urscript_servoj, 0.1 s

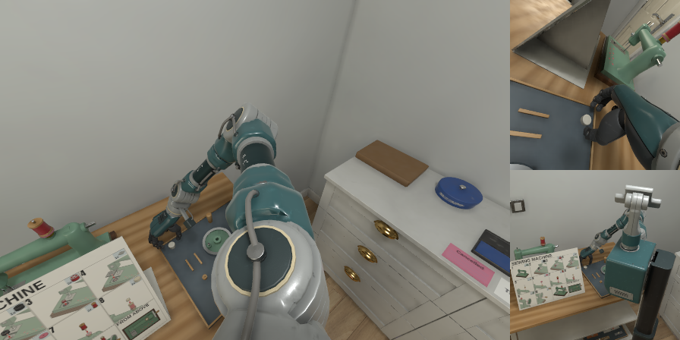R joints 73 77 -122 83 -22 19 89, 432 -417 51, 0 -1 -100, 80 60 0, 42, tips 15 18 125, 24 75 125, 6 75 125, -10 40 66, -22 39 59. Torso joints 788. Base. Head -80 43. Camera 66 -88 755, 13 -72 -68, -99 -17 0
servoj([1.2714, 1.3419, -2.1375, 1.4573, -0.3760, 0.3236, 1.5593])
rq_move(143)
set_thumb([0.015, 0.018, 0.125])
set_index([0.024, 0.075, 0.125])
set_middle([0.006, 0.075, 0.125])
set_ring([-0.010, 0.040, 0.066])
set_little([-0.022, 0.039, 0.059])
set_torso([0.788])
set_base([0.000, 0.000, 0.0000])
set_head([-1.3976, 0.7454])

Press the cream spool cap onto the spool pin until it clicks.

servoj([1.1846, 1.3043, -2.0835, 1.4082, -0.3035, 0.3179, 1.4944])
rq_move(158)
set_thumb([0.015, 0.023, 0.124])
set_index([0.024, 0.073, 0.125])
set_middle([0.006, 0.073, 0.125])
set_ring([-0.010, 0.041, 0.066])
set_little([-0.021, 0.039, 0.060])
set_base([0.000, 0.000, 0.0001])
